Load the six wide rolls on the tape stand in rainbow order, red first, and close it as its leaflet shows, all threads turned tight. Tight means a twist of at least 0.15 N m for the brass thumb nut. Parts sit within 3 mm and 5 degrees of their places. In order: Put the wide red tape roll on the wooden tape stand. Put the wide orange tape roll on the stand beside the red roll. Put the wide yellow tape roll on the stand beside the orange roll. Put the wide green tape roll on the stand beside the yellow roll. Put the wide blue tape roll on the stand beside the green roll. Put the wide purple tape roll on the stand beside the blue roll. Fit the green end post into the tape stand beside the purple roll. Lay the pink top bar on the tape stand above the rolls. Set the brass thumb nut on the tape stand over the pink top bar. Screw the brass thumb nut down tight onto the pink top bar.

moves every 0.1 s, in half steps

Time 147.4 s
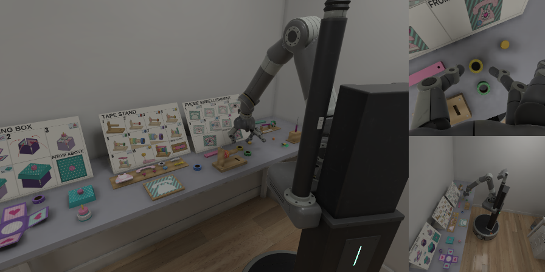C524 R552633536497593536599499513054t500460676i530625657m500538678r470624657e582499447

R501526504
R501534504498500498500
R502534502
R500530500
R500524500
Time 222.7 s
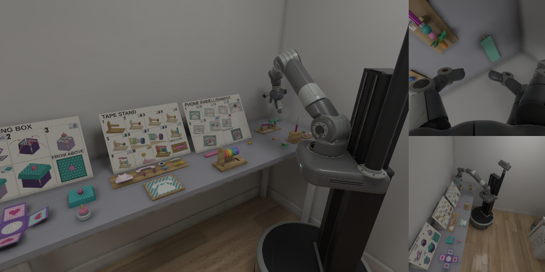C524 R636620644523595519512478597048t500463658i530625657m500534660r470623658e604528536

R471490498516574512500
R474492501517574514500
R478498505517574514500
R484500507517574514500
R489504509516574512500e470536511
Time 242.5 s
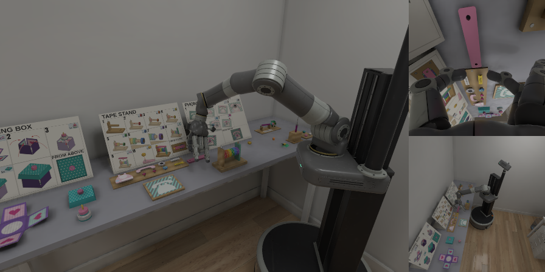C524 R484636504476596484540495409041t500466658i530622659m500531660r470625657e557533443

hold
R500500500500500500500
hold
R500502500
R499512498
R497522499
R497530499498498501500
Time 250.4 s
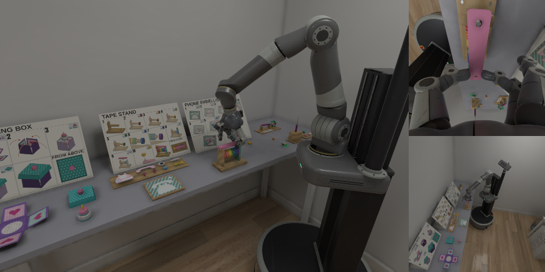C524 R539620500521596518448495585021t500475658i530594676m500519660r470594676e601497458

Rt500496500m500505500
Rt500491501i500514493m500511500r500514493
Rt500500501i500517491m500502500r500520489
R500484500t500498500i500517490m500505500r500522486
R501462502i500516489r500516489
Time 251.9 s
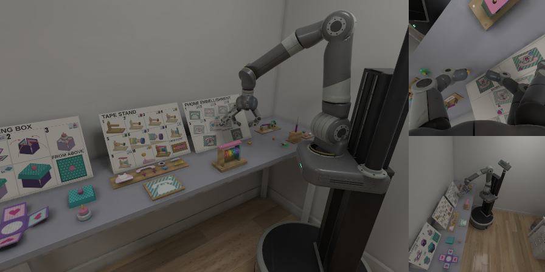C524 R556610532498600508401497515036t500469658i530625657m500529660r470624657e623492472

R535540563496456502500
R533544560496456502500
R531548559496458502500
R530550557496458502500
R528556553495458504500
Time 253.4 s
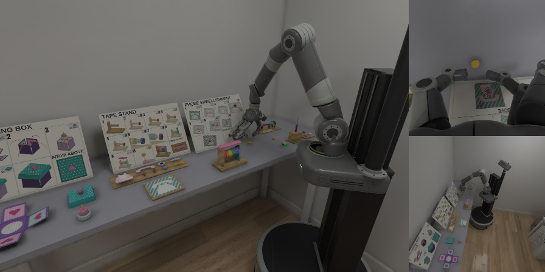C524 R569636557492600497412492454036t500469658i530625657m500529660r470624657e594502488

R499532498
R500534500
R500530500
R500522500
R500516500
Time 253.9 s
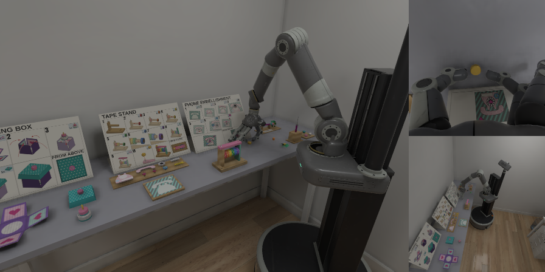C524 R569645557492600496412491454036t500469658i530625657m500529660r470624657e590506492

R499510498
R499506498
hold
hold
hold
R500498500t500505500m500495500
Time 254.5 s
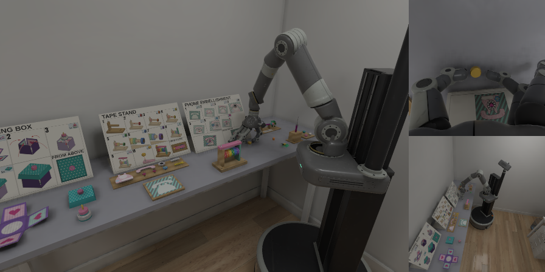C524 R569646556492600496412491454036t500469658i530625657m500529660r470624657e589506493

hold
R500498500500498500500t500505500m500495500
Rt500503500m500495500
Rt500502500m500495500
Rt500503500m500495500
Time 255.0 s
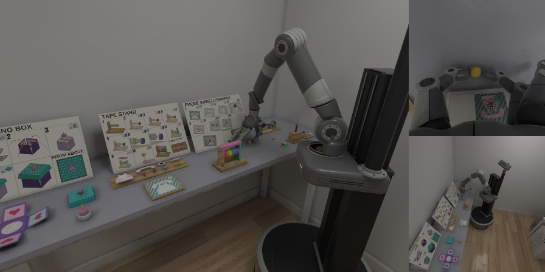C524 R569646556492600496412491453023t500475658i530625657m500521660r470624657e589506492

R500500500500498500500t500503500m500495500
Rt500504500m500495500
Rt500504500m500495500
Rt500500499m500499499
R499498498t500502498i500498502m500495497r500498502
R499480492500502500500t500505496i500493506m500490494r500493506
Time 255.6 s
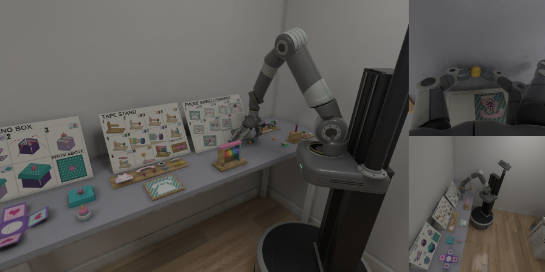C524 R569646556492600496412491453017t500477658i530624657m500517660r470624657e590506492

R498456481t500507496i500493506m500488494r500493506
R494428468503490503500i500492506r500492506
R490410458506474504500t500508496i500492506m500487493r500492506
R485402452508460503500i500492506r500492506
R478404446510448502500i500492505m500487494r500492505
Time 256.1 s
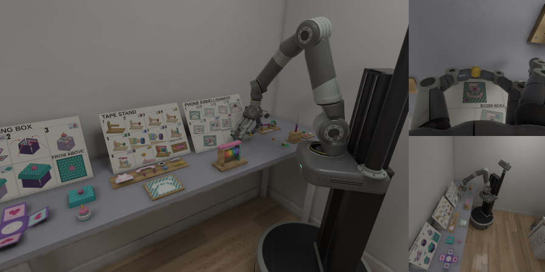C524 R567626547490599499422491438017t500477658i530613666m500517660r470612667e609496479

R469416440512440501500i500492505r500492505
R460428435512436501500i500492505r500492505
R448446429511434500500i500492505r500492505
R439464422508434499500i500492504r500492504
R433480418505436496500
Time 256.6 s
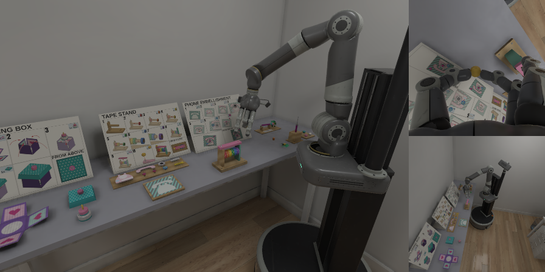C524 R555609529488599503471500404017t500477658i530600674m500517661r470600674e630492472

R427490416501440493500
R425500415499444492500i500496501m500487493r500497501
R424506414496446491500
R426510413493448490500
R427514415493450490500
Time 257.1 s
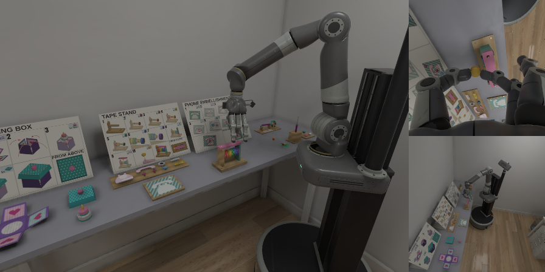C524 R534608505497600498525498403017t500477658i530594676m500517661r470595676e616493470

R434516422491456491500
R447514430492464493500e436518480
R461512443494478496500
R474508457497490499500
R487504480
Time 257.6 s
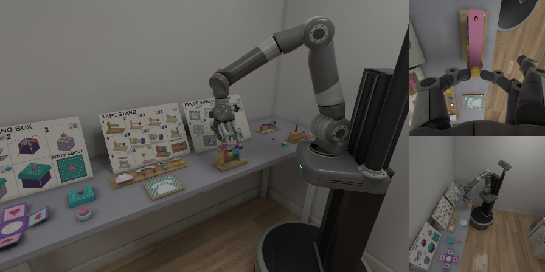C524 R521612487505600493551492414017t500477658i530594676m500517661r470595676e601497465

hold
hold
hold
hold
R499506503496500502500
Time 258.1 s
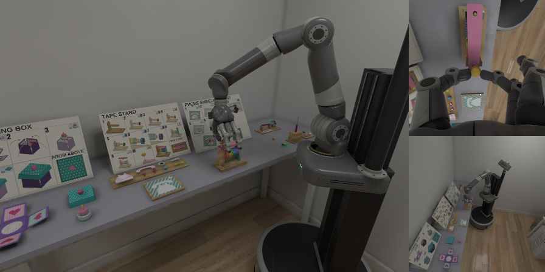C524 R521612487504600493551492414017t500477658i530594676m500517661r470595676e601497465

R500512504495502502500
R500512504
R500510500
R499508498
R500508500
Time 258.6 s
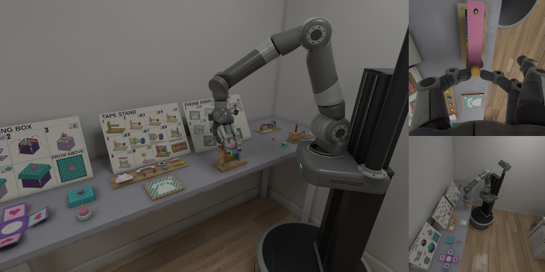C524 R520615487503599490550490414017t500477658i530594676m500517661r470595676e599498466

hold
hold
R500504500500518500500
R500504500500542500500
R500502500500566500500
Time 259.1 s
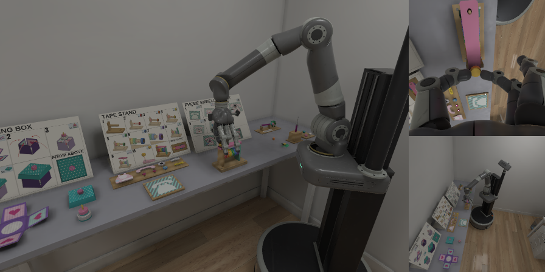C524 R520615487501599490537490408017t500477658i530594676m500517661r470595676e600497466

R500504500500586500500
R500504500500594500500
R500504500500594500500
R500504500499594498500
R500504500499592498500e509498485
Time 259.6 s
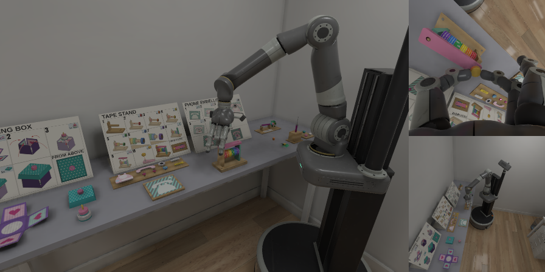C524 R520615487494599492462490408017t500477658i530594676m500517661r470595676e604496464

R501504502500588500500
R501504502500586500500
R501504502500586500500
R501504502500586500500
R501504502500586500500
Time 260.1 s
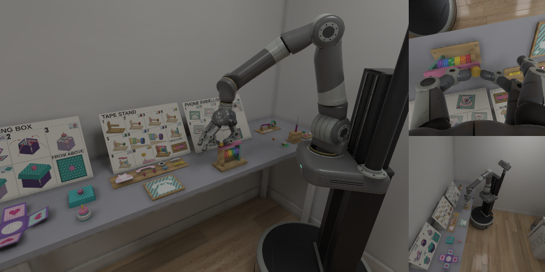C524 R520616487490599500404490474017t500477658i530594676m500517661r470595676e607495461

R501504502500586500500e494502476
R501504502500588500500
R501504502500588500500t500507497m500486492
R501504502500590500500
R501504502500594500500
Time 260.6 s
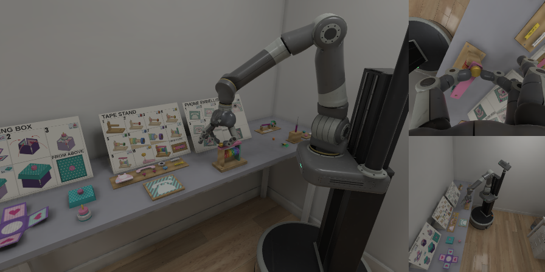C524 R520616488492599506412490547017t500477658i530594676m500517661r470595676e605496454

R503504501500600500500e476516456
R503504501500604500500
R503504501500606500500
R503504501500606500500
R503504501499606498500e460536439
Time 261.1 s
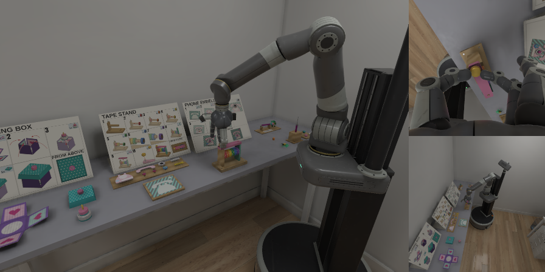C524 R520616488501600510499490600017t500477658i530594676m500517661r470595676e598501442

R502504499499608498500
R502504499502608499500
R502504499502606499500
R502504499500606500500
R502504499500608500500
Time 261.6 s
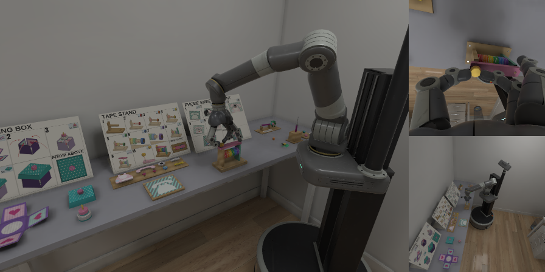C524 R521616488509600503584491553017t500477658i530594676m500517661r470595676e587513428

R502504499499606498500
R502504499499606498500
R500504500500608500500
R500504500502608499500
R500504500499606498500
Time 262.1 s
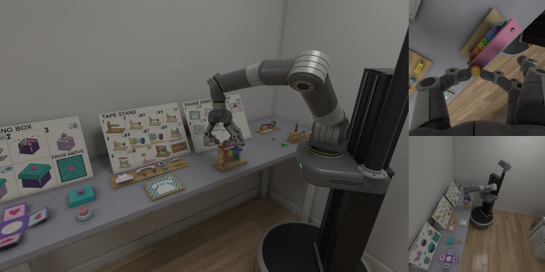C524 R521616487507600494589491456017t500477658i530594676m500517661r470595676e577527417

R500504500499606498500
R500504500499582498500
R500504500499540498500
hold
hold
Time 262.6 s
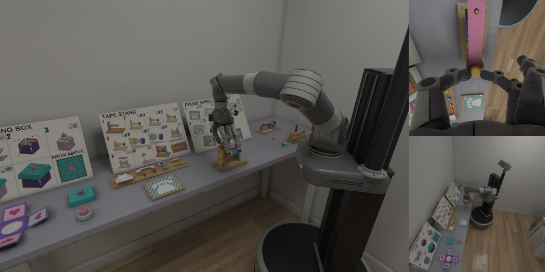C524 R520616487503599490551490414017t500477658i530594676m500517661r470595676e572537412

R499504503498498496500t500505498m500489494
R497502503497494493500t500502499m500496498
R497502503498482495500t500499500m500501500
R499502503499468498500t500497500m500502500
R501502502500438500500t500495501m500503500
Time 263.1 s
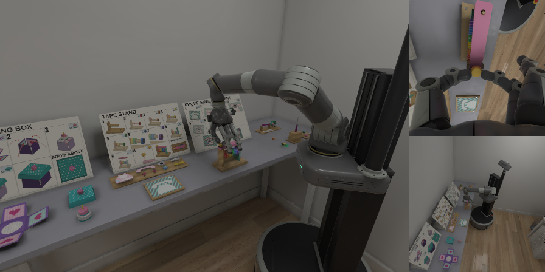C524 R520616487508599490561487422018t500477658i530594676m500518661r470595676e572534415

R498500501500408500500t500494500m500504500
R499500498500394500500t500498500i500514493m500507499r500514493
R499500498500394500500i500517491m500504499r500520489
R499498498500394500500t500501500i500521488r500522486
R499498498500394500500i500515490r500515489
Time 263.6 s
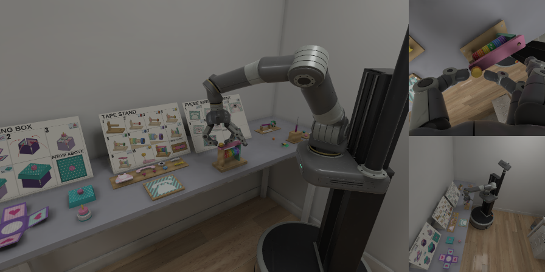C524 R520616488513599499599487496028t500473658i530607669m500524660r470610668e580520422

R501500497501394502500i500512491r500510492
R502500499501394502500i500508493r500506495
R502498499500396500500i500506495r500504497
R502500499502396499500
R502500499501394502500r500501499
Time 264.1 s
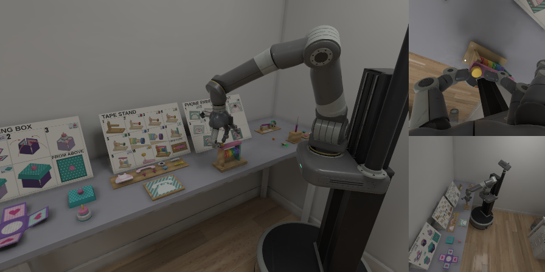C524 R520616488508599510555487583028t500473658i530624657m500524660r470624657e593507433

R502498499500396500500
R501498502500396500500
R500500500500396500500
R503500501500396500500
R503500501498400501500
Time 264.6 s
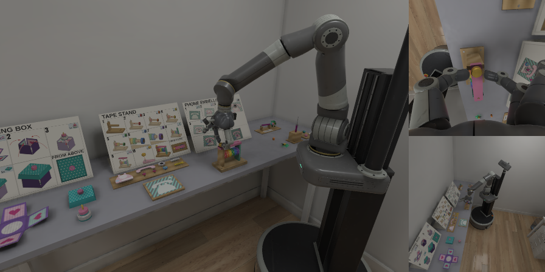C524 R520616487494599511449487585028t500473658i530625657m500524660r470624657e604498449

R503500501498406501500
R501498502500410500500
R501500502500414500500
R500500500500416500500
R501500502500418500500
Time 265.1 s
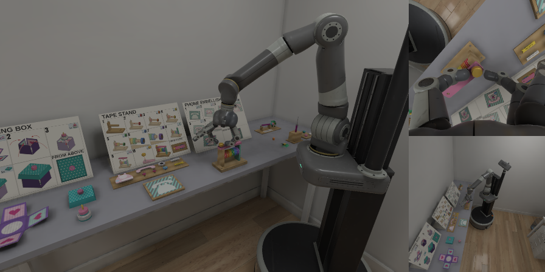C524 R520616487488599504404488524028t500473658i530625657m500524660r470625657e608495459

R501500502498420501500
R499500503498420501500
R498498501500418500500e486502504
R500500500500418500500
R500500500500420500500
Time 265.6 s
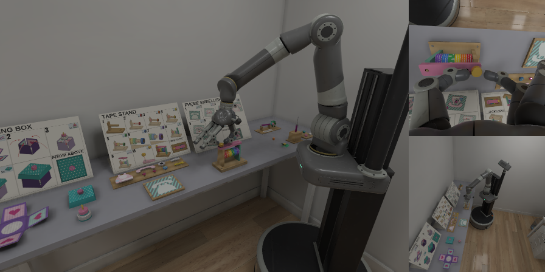C524 R520616487489599493420487442028t500473658i530625657m500524660r470625657e606495462

R499500503500418500500
R498500501499414498500
R500502500499412498500
R498500501500408500500
R499500503500406500500
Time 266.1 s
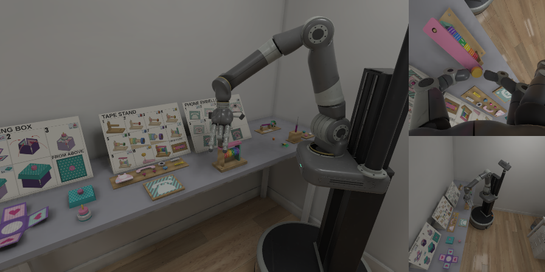C524 R520616487498599487489487401028t500473658i530625657m500524660r470625657e601497465

R498500501500404500500
R497500499500406500500e478508501
R500500500500440500500
R500500500500478500500
hold
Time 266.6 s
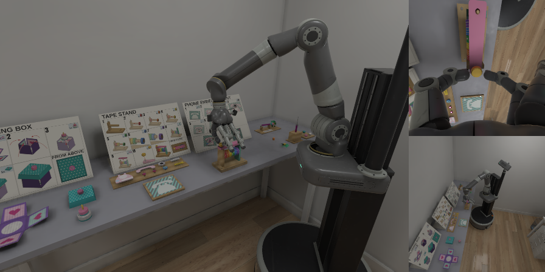C524 R520616487506599489551487415028t500473658i530625657m500524660r470625657e597498466

hold
Rt500503500m500497500
R500500500500504500500t500511500m500489500
R500500500t500502499i500499501m500497499r500499501
R500500500500502500500t500501500i500500501m500498500r500501500
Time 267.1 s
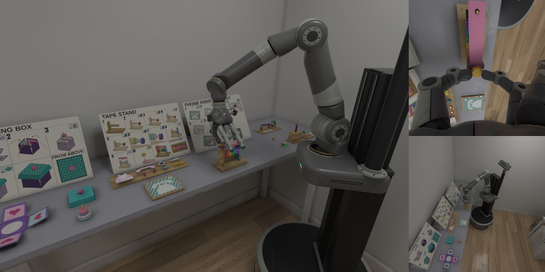C524 R520616487506599489549487414018t500478658i530625657m500520660r470624657e597499466

R500500500500506500500m500498499
R500500500500512500500t500501499i500497503m500494498r500497503
R500500500500528500500t500504497i500493506m500491496r500493506
R500500500500548500500i500490508m500491496r500490508
R501500502500570500500t500504498i500491507m500490496r500491507
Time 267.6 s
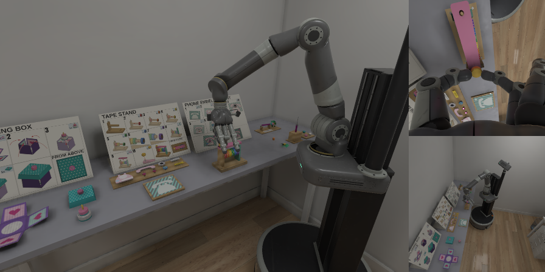C524 R520616487504599488529487405018t500478657i530618662m500519660r470619662e598498466

R501500502500586500500i500492506r500492506
R501500502500592500500i500492505r500492505
R501500502500592500500i500492505r500492505
R501500502500590500500i500492505r500492505
R501500502500586500500i500492505r500492505e520496487
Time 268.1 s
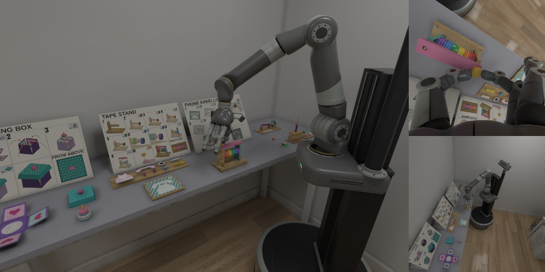C524 R520616487492599490441487420017t500478657i530605672m500518660r470605671e603496464

R501500502500584500500r500493504
R503500501500582500500
R503500501500580500500
R503500501500580500500r500497501
R503500501500580500500
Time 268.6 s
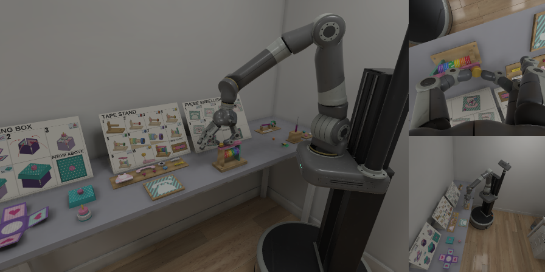C524 R520616487487599497403487478017t500478657i530600675m500518660r470599675e608495461

R502500499500580500500
R502500499500580500500r500497501e496502477
R502502499500582500500
R502502499500584500500
R502502499499588498500
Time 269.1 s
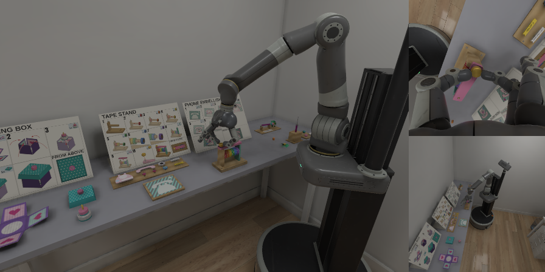C524 R520616487489599507416487553017t500478657i530600675m500518660r470595676e607496456

R502502499499590498500
R502502499500596500500e475518450
R502502499500602500500
R500502500500604500500
R500502500499604498500
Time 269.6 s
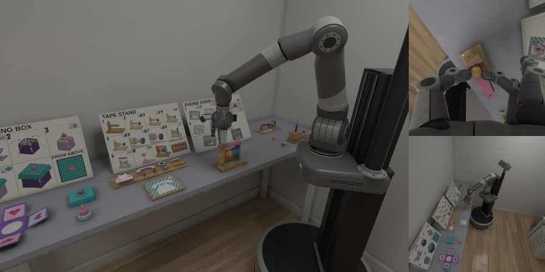C524 R520616488500599513503488599017t500477658i530600675m500518660r470595676e600501443

R499502498499604498500
R499502498502604499500
R499502498502604499500
R500502500500604500500
R500502500500604500500
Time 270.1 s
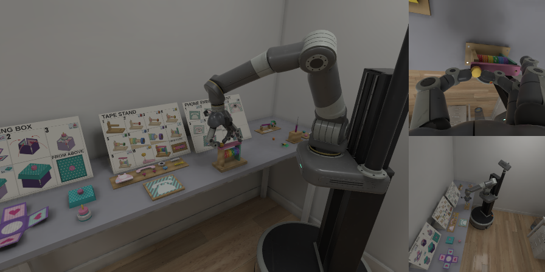C524 R520616488511599506585487551017t500477658i530600675m500518660r470595676e588512429

R498502501500604500500
R498502501500604500500
R498502501500604500500
R498502501500604500500
R498502501500604500500
